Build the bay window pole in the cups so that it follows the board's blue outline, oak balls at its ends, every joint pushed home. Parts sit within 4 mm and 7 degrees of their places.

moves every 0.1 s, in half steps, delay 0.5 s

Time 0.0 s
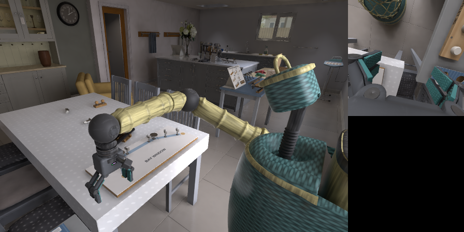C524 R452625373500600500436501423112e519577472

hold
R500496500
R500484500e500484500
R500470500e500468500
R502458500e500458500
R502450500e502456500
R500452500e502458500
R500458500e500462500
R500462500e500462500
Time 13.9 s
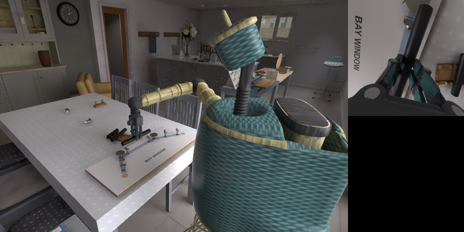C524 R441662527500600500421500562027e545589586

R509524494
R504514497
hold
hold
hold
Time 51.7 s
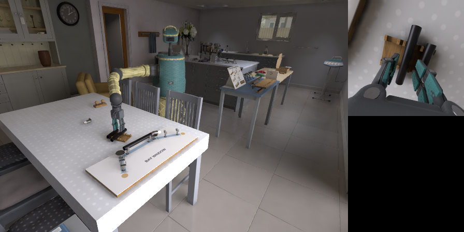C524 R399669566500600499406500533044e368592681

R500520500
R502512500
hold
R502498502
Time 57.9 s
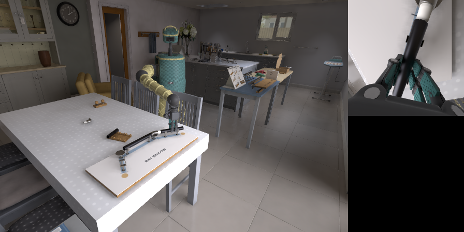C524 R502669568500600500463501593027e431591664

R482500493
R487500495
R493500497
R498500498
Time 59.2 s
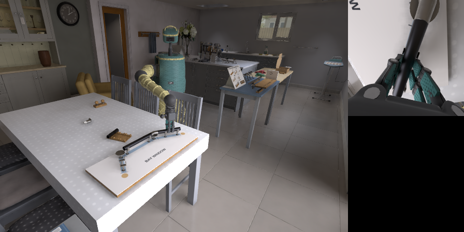C524 R496669566500600500463500593043e428592664

R500470500
R500442500
R500428500
R500436502
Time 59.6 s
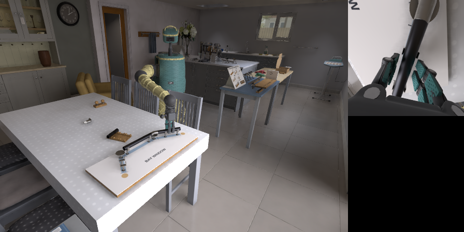C524 R496669566500600500463500593044e428592664

R500462500
R500486500
hold
hold
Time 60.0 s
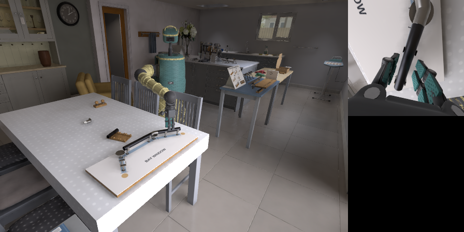C524 R496659566500600499463501593044e428587665

B500500496
B500500483
B500500465
R492498500 B500500450
B500500441
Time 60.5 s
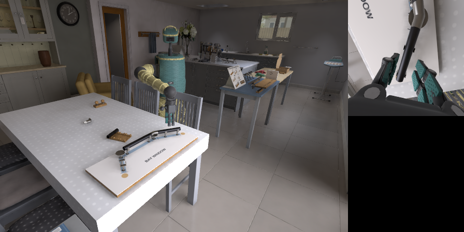C524 R496654566500600500463500593044e427584665

R498500500 B500500438
R500500502 B500500441
B500500450
B500500464
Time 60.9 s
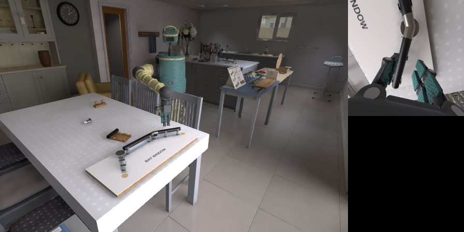C524 R477654566500600500470500595044e413584671

R506500499 B500500481
R508500498
R510500498
hold
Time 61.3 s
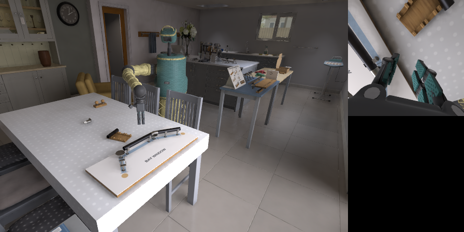C524 R427654573500600500489501599044e388584686

hold
hold
hold
R484500509500492500506
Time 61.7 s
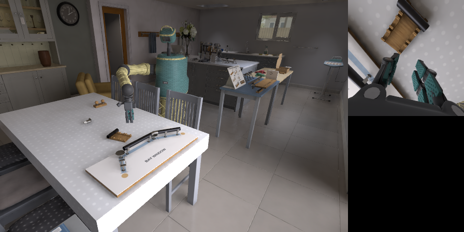C524 R420654575500600500492500600044e385584690

R462500522500482500500
R439498533500472500500
R428500539500464500500
R423500542500462500500
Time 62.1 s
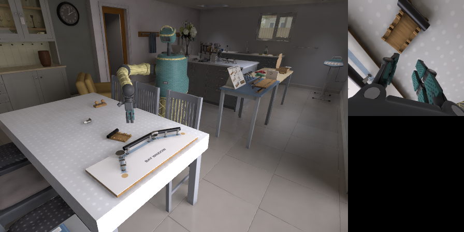C524 R420654575500600500492500600044e385584690

R421500542500462500500
R421498542500462500500
R423500542502462500500
R421500542502462500500
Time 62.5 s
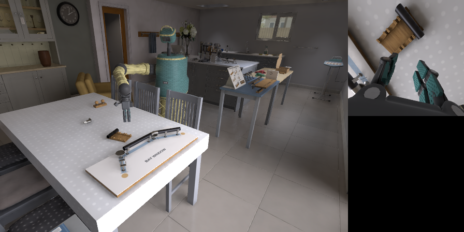C524 R409654581500600499473501596050e372582695

R421500542500462500500
R421500544500464500500
R423500544502464502500
R423500542502462502500
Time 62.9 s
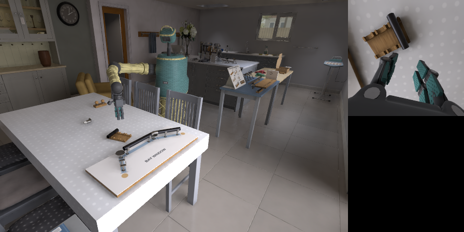C524 R392654591500600499446501584050e355581705

R424500540500462500500
R423498542500462500500
R423498542500462500500e453508548
R423500542500462500500e454512548
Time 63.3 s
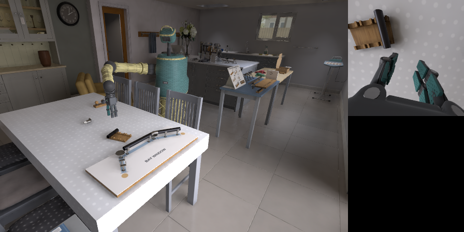C524 R374655601500600500424500565050e342581716

R423502542500462500500e457510549
R423500542500462502500e461506549
R423498542500462502500e464504546
R425498542502462500500e467508547
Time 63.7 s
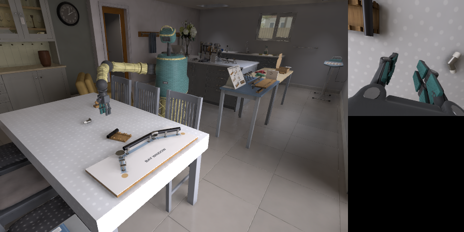C524 R357655610500600499409501540050e331582727

R425500542502462500500
R425504542500462502500
R429506541500464502500
R438516535500464500500
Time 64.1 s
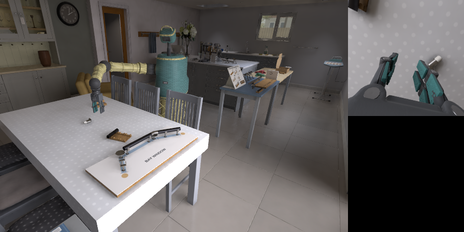C524 R340655619500600499401500512050e322583738

R447530529500466500500
R460552522500480502500
R471564516
R485556509500500500500
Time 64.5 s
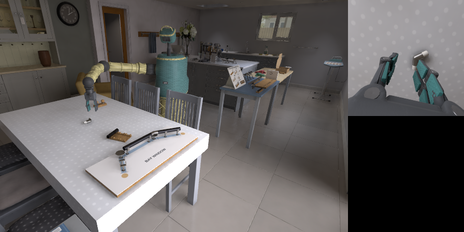C524 R323656629500600500401500483050e316585749

R497536505
R502514502
hold
R502498500
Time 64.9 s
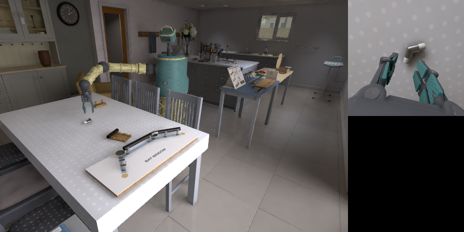C524 R314666634500600500405500468050e313590753

R502498498
R504502497
R504516497500498500500
R503532495
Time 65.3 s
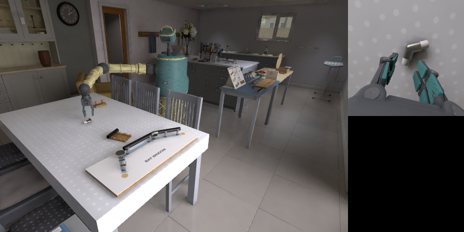C524 R313671635500600500405500468050e312591753

R503542495500498502500
R504540497
R502532500
R502522502
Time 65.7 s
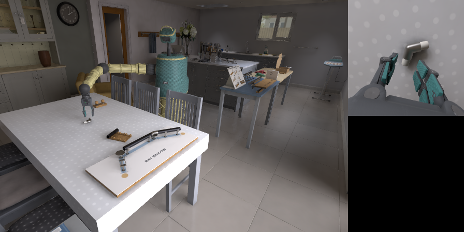C524 R313673634500600500406500467050e313592752

R502510502
hold
hold
R502498500500500500460
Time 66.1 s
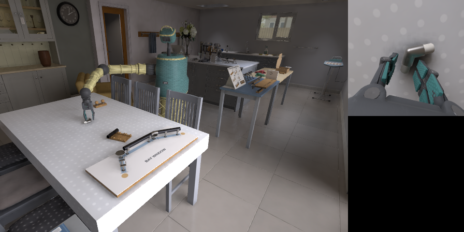C524 R314682633500600500406500466050e314595750

R502498500500500500460
R500498500500500500460
R500498500500500500466
hold
hold
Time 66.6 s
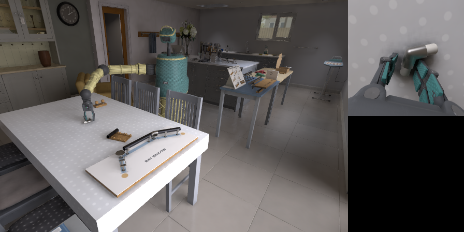C524 R314683634500600500406500466050e314595750

hold
hold
hold
hold
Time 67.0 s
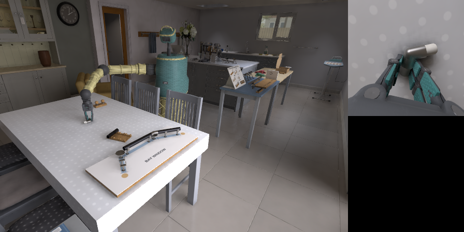C524 R314683633500600500406500466026e314595750

R502498502
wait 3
R500478502e497498505
R500458502e496490509
R502436500e496482511
R502422500
R500418500
R500420500
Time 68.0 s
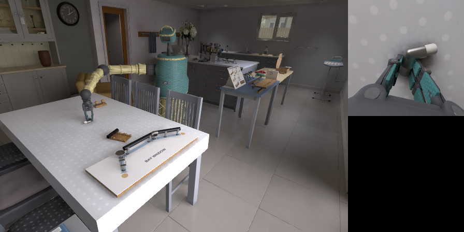C524 R314683634500600500406500466026e313595751

R502432500
R502448500
R502472502
hold
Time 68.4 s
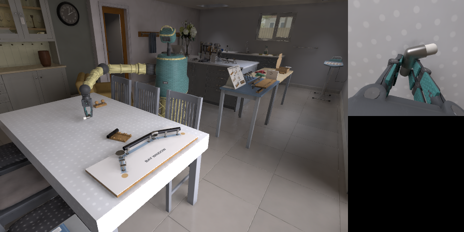C524 R314668634500600500406500466026e313590753

hold
hold
hold
B493500508
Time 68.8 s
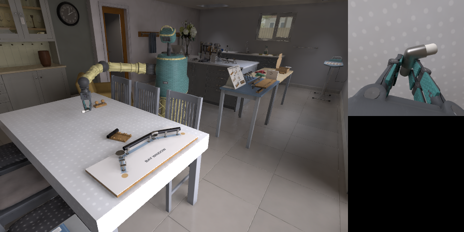C524 R314655634500600500406500466026e313586754

B481500523
R506494501 B468499539
R508490500 B458498553
R508494498 B450497562
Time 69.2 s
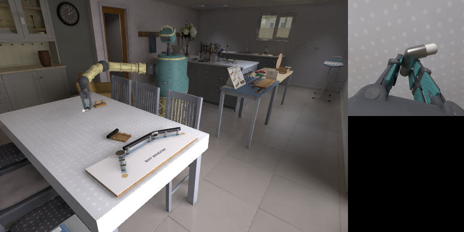C524 R314655634500600500406500466026e313586754

R506496499 B446497567
B444496568
B446497565
B452497557
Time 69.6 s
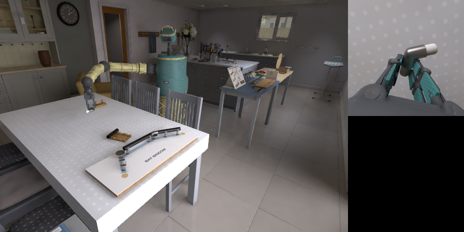C524 R331655630500600500409501459026e323586748

B461498547
B473499532
R496502499 B486499516
R494502499 B497500507
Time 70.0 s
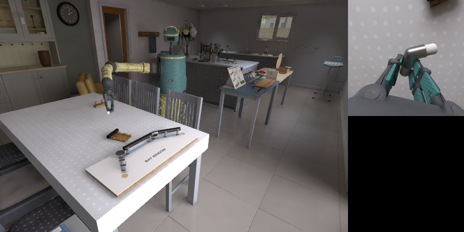C524 R377655625500600500420500441026e343586739

R496502501 B507500507
B515500513
B521500520
R505500497 B527500527
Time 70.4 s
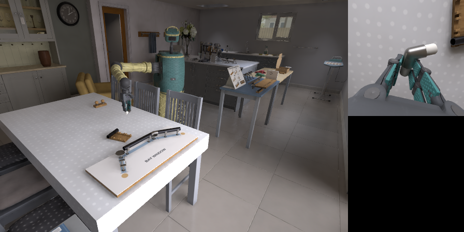C524 R404655628499600500428499431026e354586737

B534501533
R504500499 B540501539
R506500499 B546501543
B551502548
